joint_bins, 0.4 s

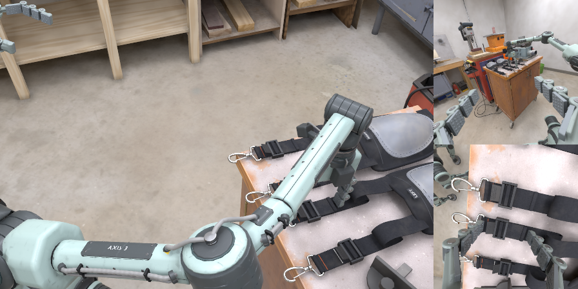R joints -18 111 12 76 -68 92 -53, 453 -600 832, -7 4 -100, 70 -71 -7, 95. L joints 57 53 -25 117 -54 59 -24, 465 56 1041, 9 -98 -16, -99 -10 7, 116. Torso joints 205. Camera -98 -646 1574, 61 30 -73, 43 -90 0

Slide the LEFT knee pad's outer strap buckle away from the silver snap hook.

127 129 129 127 129 128 127 180 128 128 128 128 128 128 128 255 128
